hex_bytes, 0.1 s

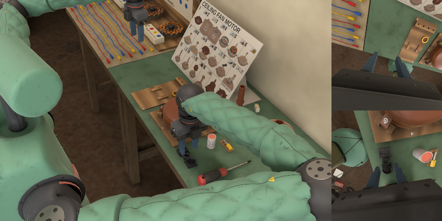R 69 908 882, 0 100 0, 86 0 50, 38. L -117 765 1362, 0 100 -1, 52 0 -85, 50. Camera 963, 0 65 76, 100 1 0

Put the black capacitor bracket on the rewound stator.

8117FB8078047FA839A9A7FF7FF8008008008008C0
